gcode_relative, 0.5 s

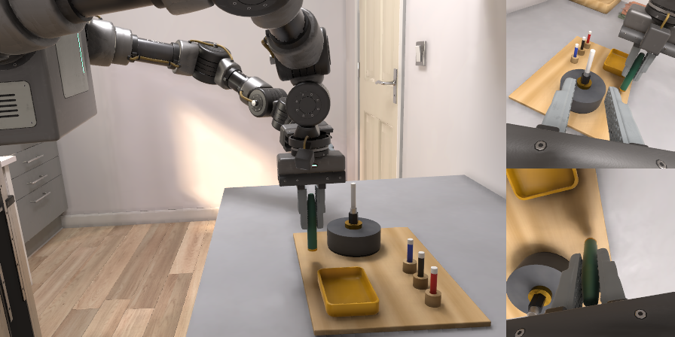R 539 -213 87, 0 0 -100, -99 15 0, 16. L 616 -45 160, 12 -94 -31, -99 -13 0, 33. Camera 337 -921 378, 14 96 -25, 99 -16 -6

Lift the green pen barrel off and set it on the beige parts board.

T1 G91 G1 X-0.7 Y0.0 Z-20.0 A0.1 B0.0 C-0.6 S0.0
T2 G91 G1 X0.0 Y-0.1 Z0.0
